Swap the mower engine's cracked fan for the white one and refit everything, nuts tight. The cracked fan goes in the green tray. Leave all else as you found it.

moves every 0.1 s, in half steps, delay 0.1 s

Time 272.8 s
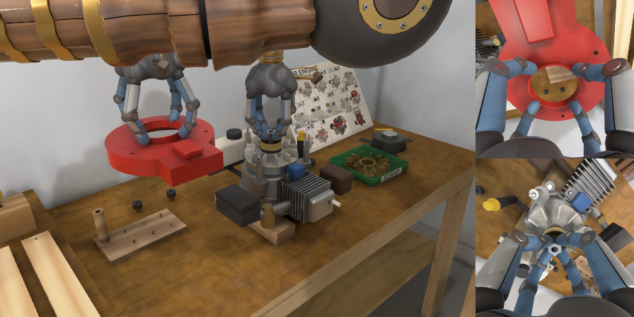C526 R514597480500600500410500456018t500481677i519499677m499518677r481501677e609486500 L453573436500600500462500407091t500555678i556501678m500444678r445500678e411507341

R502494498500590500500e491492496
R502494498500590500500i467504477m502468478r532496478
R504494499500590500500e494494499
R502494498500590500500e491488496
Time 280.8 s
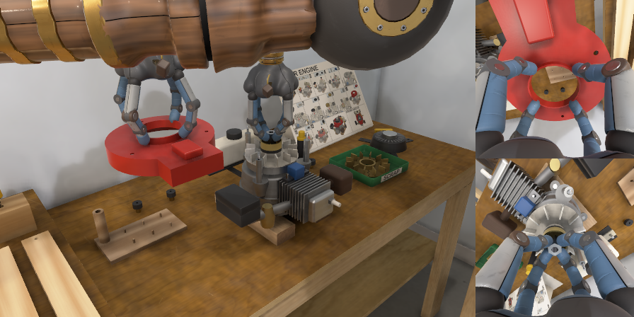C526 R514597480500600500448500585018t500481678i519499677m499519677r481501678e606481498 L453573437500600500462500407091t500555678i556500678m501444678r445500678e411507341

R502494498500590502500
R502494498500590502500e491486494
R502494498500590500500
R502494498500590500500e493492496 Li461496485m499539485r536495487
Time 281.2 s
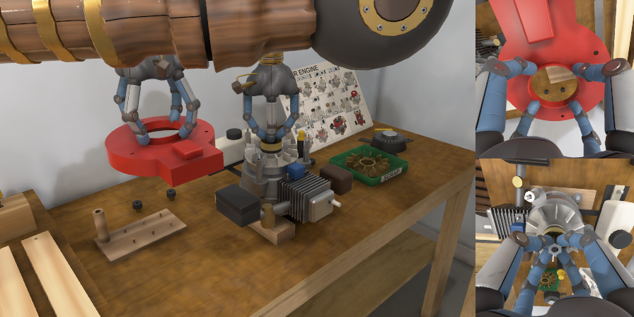C526 R514597480500600500515500599018t500481678i519499677m499519677r481500678e605477497 L453573437500600500462500407091t500555678i556500678m501444678r445500678e411507341

R502494498500584500500e493490496
R502494498500552502500
hold
hold
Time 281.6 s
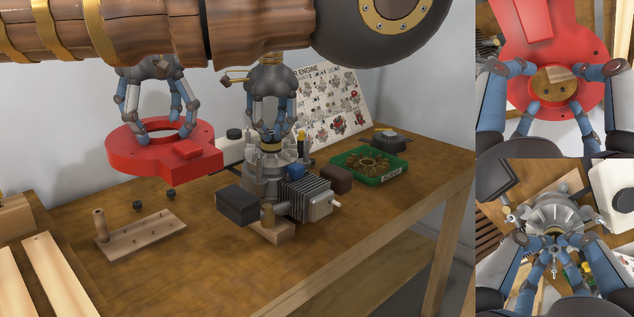C526 R514597480500600500560500580018t500481677i519500677m499519677r481501678e603475496 L453573436500600500462500407091t500554678i556500678m500444678r445500678e411507341

hold
Rt500512493i482502490m501483490r519497489
R502492498500498500500t500501500i499500500m500499500r501500500
Rt500499500i501500500m500501500r499500500
R502494498502492500500t500499499i501500499m500501499r499500499
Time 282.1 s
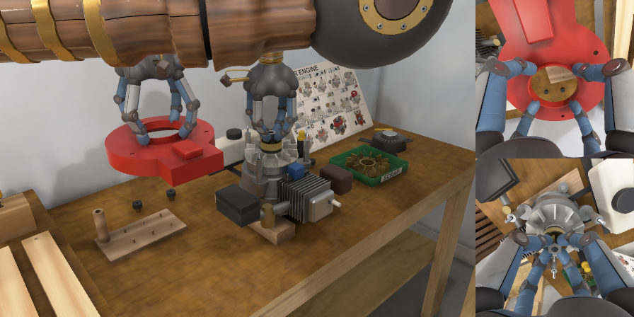C526 R514597480500600500559500581021t500480678i521500678m499521678r479501679e604475496 L453573436500600500462500407091t500554678i556500678m500444678r445500678e411507341

R504496499502460500500t500498499i502500499m500501499r499500499e500510502
R504498499500428500500t500498499i502500499m501501499r499500499
R504500499498414500500t500494501i506500501m501505500r494499500e505522507
R504500501500410500500t500493501m502506500
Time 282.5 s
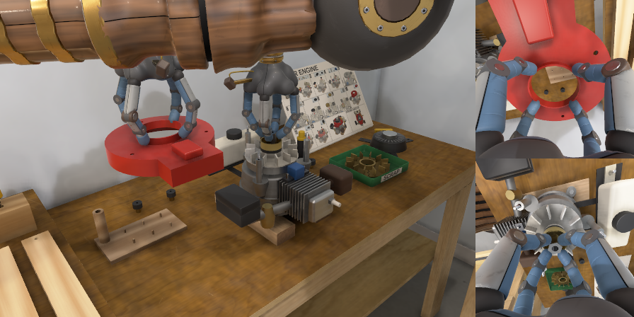C526 R514597480500600500525500597026t500477677i522500677m499523678r478501678e605476497 L453573436500600500463500407091t500554678i556500678m500444678r445500678e411507341

R502500498500410500500t500496501m501505501e501518504
R502500498500410500500i502500501
R502498498500410500500m500500501e503520505
R504498499500410500500
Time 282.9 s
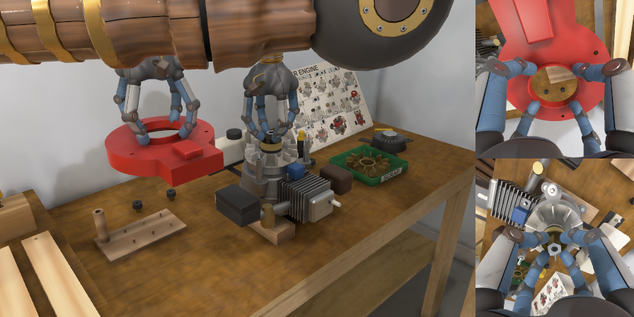C526 R514597480500600500457500590037t500472679i527500679m500529679r472500678e606480498 L453573436500600500463500407091t500554678i556500678m500444678r445500678e411507341

R504498499500410500500e503518505
R504500499500410500500
R502498498500410500500e501518504
R502498498500410500500e498512502
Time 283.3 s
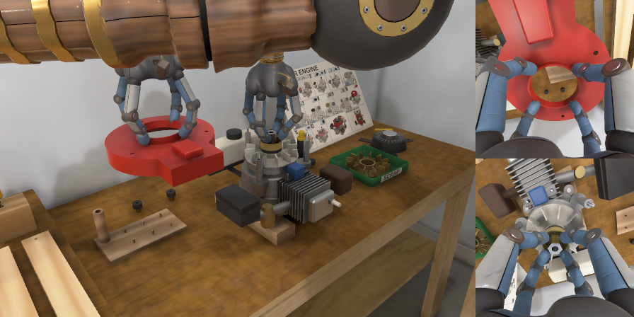C526 R514597480500600500409500541036t500472679i528500679m500528679r472500679e608483499 L453573436500600500462500407091t500554678i556500678m500444678r445500678e411507341

R502500498500410500500
R502500498500412500500e498514502
R502498500500412500500
R502498500500410500500e498512502
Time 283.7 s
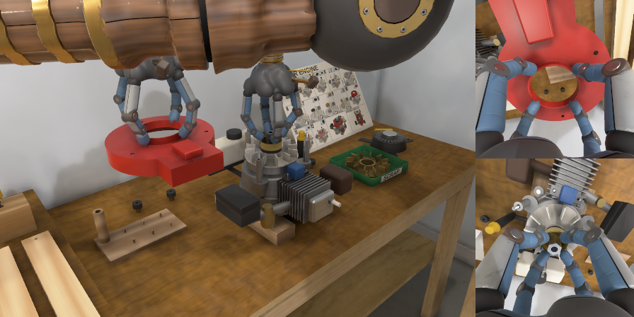C526 R514597480500600500404500473036t500472679i528500679m500528679r472500679e608485499 L453573436500600500463500407091t500554678i556500678m500443678r445500678e411507341

R504498499500410500500
R502498498500410502500e502512502
R502500498500410502500
R504500499502410500500e500514502
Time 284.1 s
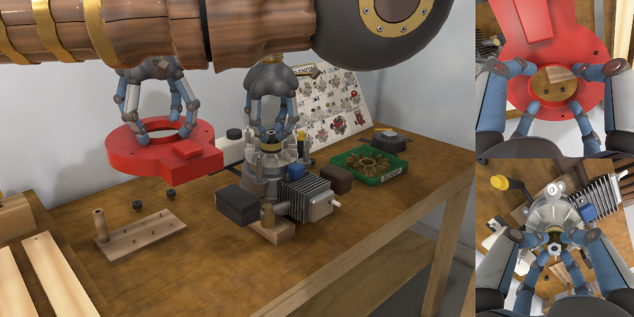C526 R514597480500600499443500417036t500472679i528500679m500528679r472500679e609487500 L453573436500600500462500407091t500554678i556500678m500443678r445500678e411507341

R504498499502410500500
R502496498500410500500e498512502
R502498498500412500500e496510501
R502500498500412500500e498510502
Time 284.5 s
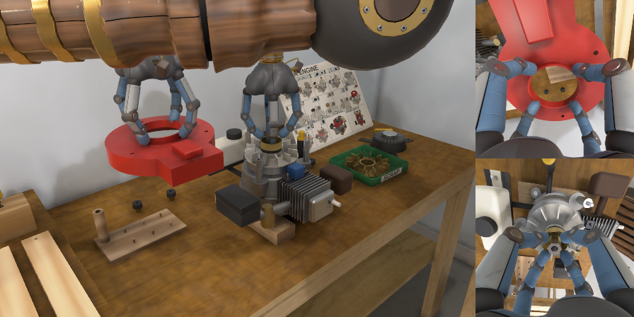C526 R514597480500600500510500400036t500472679i528500679m500528679r472500679e610489500 L453573436500600500462500407091t500554678i556500678m500443678r445500678e411507341

R502500498500410500500e500508500
R502498498500410500500
R502498498500410500500e500512502
R504498501500410502500 Lt500477492i461497484r536494486
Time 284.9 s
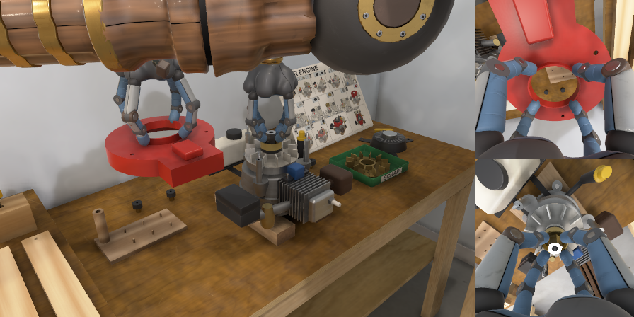C526 R514597480501600500571500430036t500472679i528500679m500528679r472500679e610491500 L453573436500600500463500407091t500554678i556500678m500443678r445500678e411508341

R504500499500410502500e500506500
R504500499500418500500t500502500i497500500m500497500r502500500
R502496498500450500500t500508500i492500500m500491500r508500500
Rt500511500i488500500m500487500r511500500
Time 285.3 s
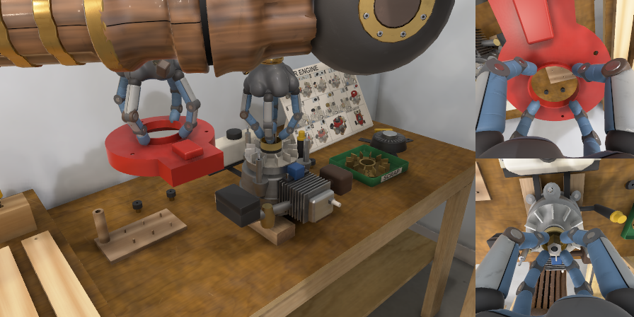C526 R514597480500600500599500485033t500473679i526500679m500527679r473500679e610492501 L453573436500600500462500407091t500554678i556500678m500443678r445500678e411508341

Rt500508500i495500499m500495499
R502498498500508500500t500505496i490501494m500490494r509500495
R502500498500540500500t500514490i477501485m500478485r520500486e494496499
R504500499500574500500t500521485i467501477m500469478r529499478
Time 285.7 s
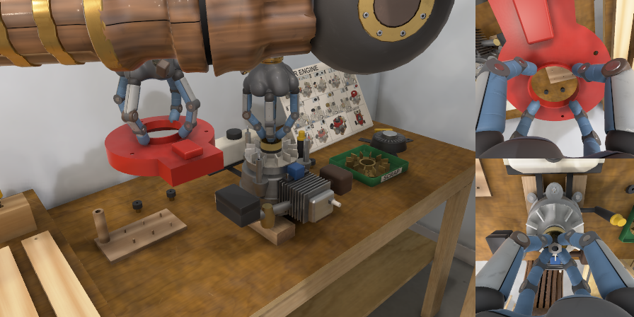C526 R514597480500600500598500482020t500480679i521499679m500520678r480500679e611492501 L453573436500600500463500407091t500554678i556500678m500443678r445500678e411508341

R502496498502588500500t500517489i472501482m501474483r524499483
R502496498502590500500t500519488i470501480m501472481r527499482e494494499
R502496498500590500500t500521486i467502477m501469478r530499479
R502496498500590500500t500522485i465502475m501467476r532499477e496496499
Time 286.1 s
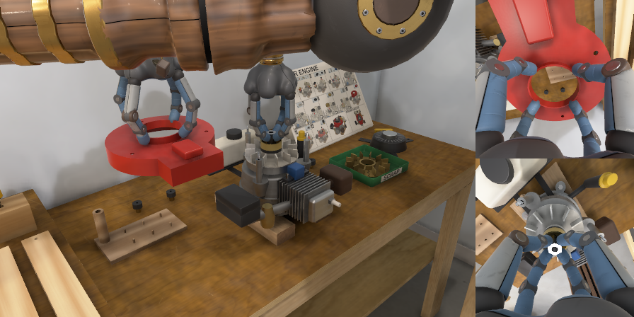C526 R514597480500600500566500425018t500481677i520499678m499519677r481501677e610491500 L453573437500600500462500407091t500554678i556500678m500443678r445500678e411507341

R504494499500590500500m501467477
R504494499500590500500r532498478e496496499
R502494498500590502500i466502476m502468477
R502494498500590500500e494496499
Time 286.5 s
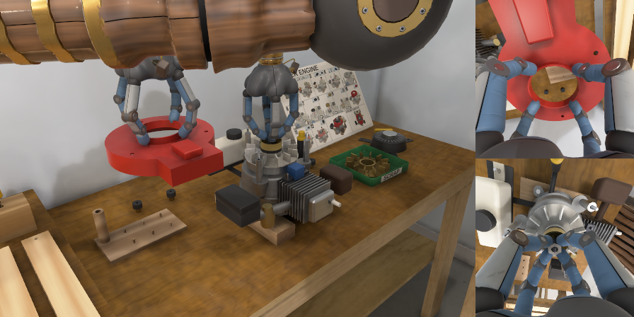C526 R514598480500600500502500400018t500481677i519499678m499518677r481501677e610490500 L452573437500600500463500407091t500554678i556500678m500443678r445500678e411507341

R504494499500590500500e493488496
R502494498502590500500
R504494499500590500500e494498499
R504494499500590500500
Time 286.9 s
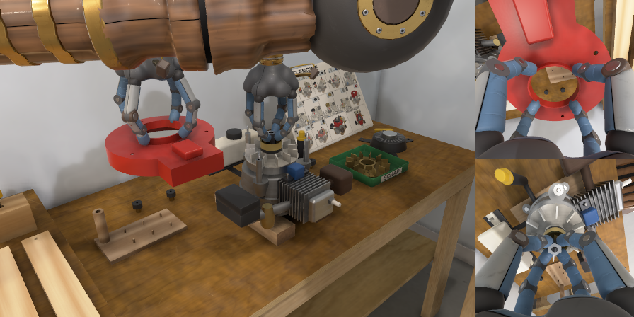C526 R514598480500600500437500422018t500481677i519499678m499518677r481500677e609488500 L453573436500600500462500407091t500554678i556500678m500443678r445500678e411507341

R504494499500590500500e494496499
R504494499500590500500e493488496
R502494498500590500500
R502494498500590500500e491492496
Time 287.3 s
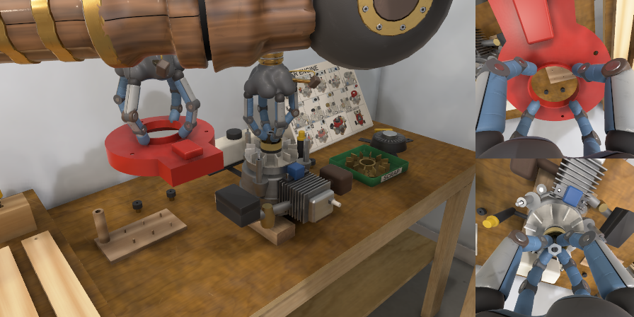C526 R514598481500600500402500480018t500481677i519499678m499518677r481501677e608486499 L453573436500600500463500407091t500554678i556500678m500443678r445500678e411507341

R502494498500590500500m503468478r532497478
R502494498502590500500
R502494498500590500500e494494499
R502494498500590500500
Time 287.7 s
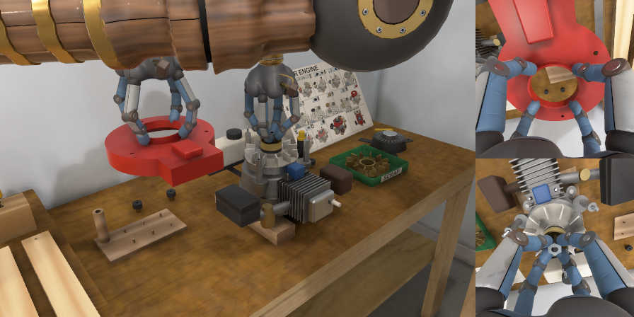C526 R514598481500600500412500548018t500481677i519499678m499518677r481500677e608484499 L453573436500600500462500407091t500554678i556500678m500443678r445500678e411507341

R503494497500590500500e491488496
R503494497500590500500i466503476m504468478
R502494498500590500500e493490496
R502494498500590500500
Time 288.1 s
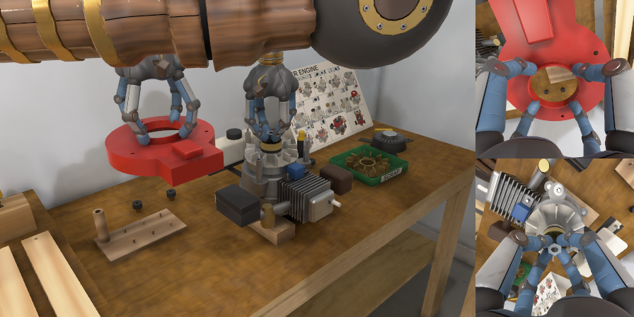C526 R514598481500600500464500593018t500481677i519499678m499518677r481500677e606481498 L453573437500600500462500407091t500554678i556500678m500443678r445500678e411507341

R502494498500590500500e489486494
R502494498500590500500
R502494498500590500500e489486494
R502494498500584500500
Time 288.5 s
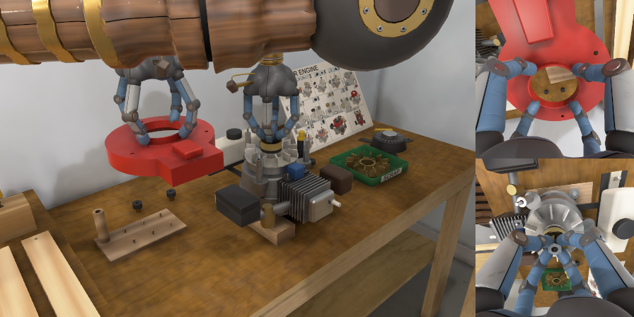C526 R514598481500600500532500595018t500481677i519499678m499518677r481500677e605478497 L453573436500600500462500407091t500554678i556500678m500443678r445500678e411507341

R502494498500550500500i465503475r532496477
R502494498500516502500
hold
R502494498500500500500 Lt500478493m500539485r536493487
